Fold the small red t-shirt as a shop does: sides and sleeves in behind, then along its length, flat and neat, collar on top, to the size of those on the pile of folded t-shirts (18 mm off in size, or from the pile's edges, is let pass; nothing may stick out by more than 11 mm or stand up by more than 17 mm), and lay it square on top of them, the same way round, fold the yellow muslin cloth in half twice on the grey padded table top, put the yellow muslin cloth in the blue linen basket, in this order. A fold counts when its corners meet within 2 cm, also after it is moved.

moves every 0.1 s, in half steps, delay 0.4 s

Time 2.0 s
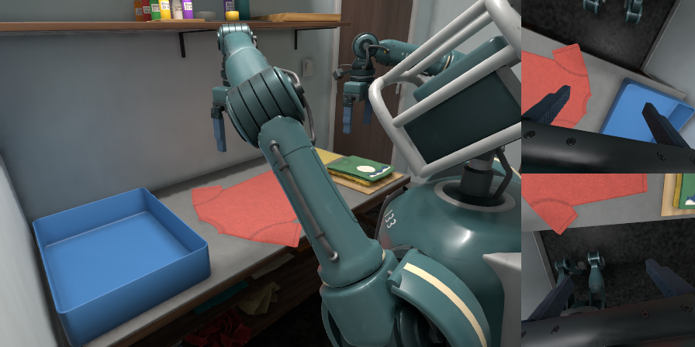C523 R567560471499600500566500575110e637527455 L487553425500600500433500425110e501520354

hold
R500496500 L500496500
R500488500e500488500 L500488500e500488500
R500476500e500474500 L500476500e500472500
R500464500e500462500 L500464500e500462498
R500456500e500458500 L500456500e500460502
R500446500e497454497 L500448500e503460505
R500450500e498456498 L500452500e503460503
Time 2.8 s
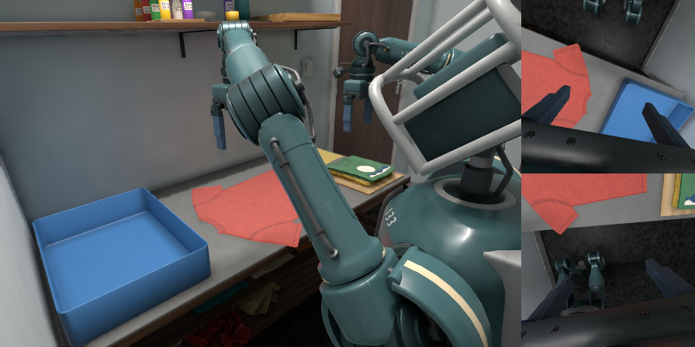C523 R567558471499600500566500575110e637526455 L487551425500600500433500425110e501519354

R500458500e500460500 L500458500e500460500
R500462500e500462500 L500460500e498460500
R500464500e500462502 L500464500e498460498
R500464500e500460502 L500462500e500460498
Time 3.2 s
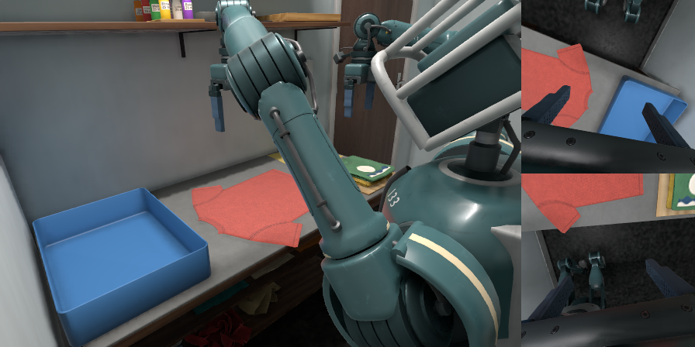C523 R567547471499600500567500575110e636517455 L487541425500600500433500425110e502510355

R500462500e500460500 L500460500e500460500
R500460500e500460500 L500460500e500460500
R500460500e500460500 L500462500e500460500
R500460500e500458500 L500460500e500458500
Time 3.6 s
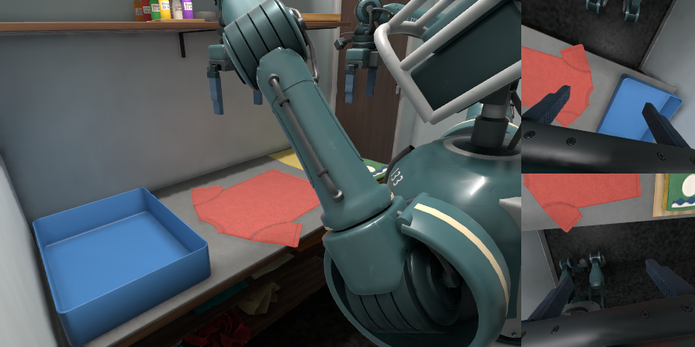C523 R567539471499600500566500575110e636508455 L487532425500600500433500425110e501501355

R500458500e500458500 L500458500e500458500
R500458500e500458500 L500458500e500458500
R500460500e500458500 L500460500e500458500
R500468500e502462502 L500468500e497460497
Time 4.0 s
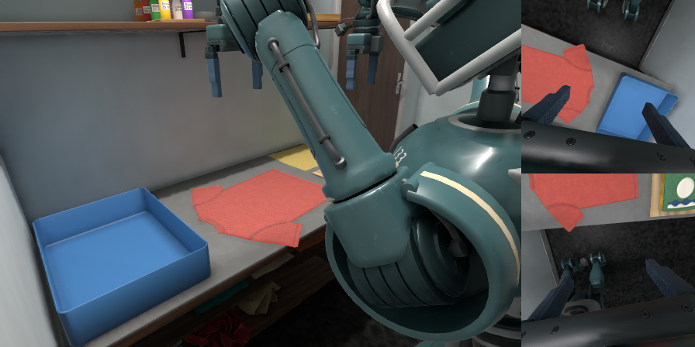C523 R567530471499600500566500575110e636499455 L487523425500600500433500425110e501492355

R500478500e503470503 L500478500e497464495
R500490500e503484503 L500488500e497480497
L500496500e500496500
hold
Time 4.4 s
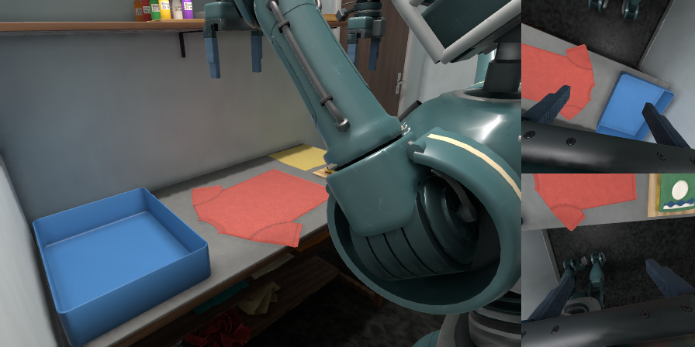C523 R567521471499600500566500575110e636490455 L487514425500600500433500425110e501483355

hold
hold
L500500500
R500498502500502500500
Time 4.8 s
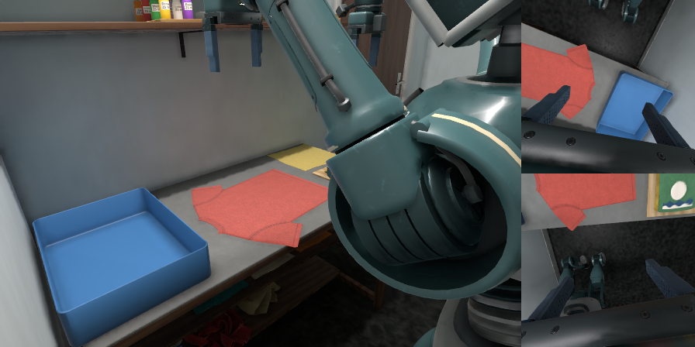C523 R567519471499600500567500575110e637486455 L487512425500600500433500425110e501478354

R505500505502506502500
R510506510503512503500
R516510517503520505500
R522514526506528507500e530512495
R526518531506534509500e537514493
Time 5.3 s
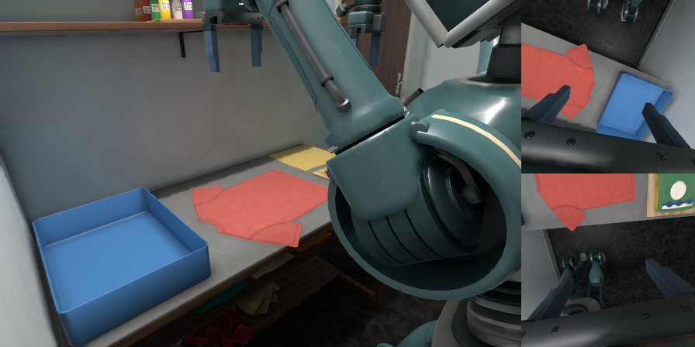C523 R567519471499600500567500574110e637486455 L487512425500600500433500425110e501478354

R530522532507538511500e542522495
R532528534507542515500e546530496
R531536536506548517500e551538497
R528540535504550519500e549544499
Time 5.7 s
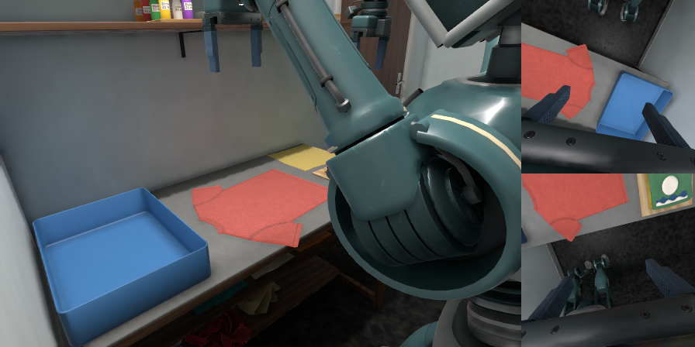C523 R571522476495600504579501561110e641488455 L487512425500600500433500425110e501478354

R524548532501550522500e549552501
R514554526499550525500e546558502
R502560520498550527500e540566505
R491566512493550530500e535572508
